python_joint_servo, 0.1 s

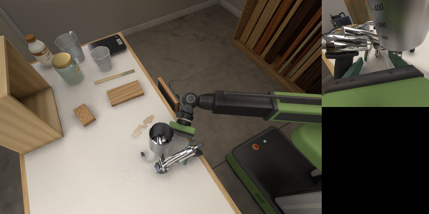R joints -56 199 -111 78 -86, 293 770 926, -64 69 -35, 73 68 0, 89. Torso joints 514. Camera 127 884 1656, 48 -21 -85, -47 -88 -4
arm.servo_j([-0.971, 0.199, -1.933, 1.359, -1.494])
arm.gripper.move(0.089)
torso.move(0.514)

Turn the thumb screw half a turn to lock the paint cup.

arm.servo_j([-0.968, 0.202, -1.920, 1.370, -1.503])
arm.gripper.move(0.091)
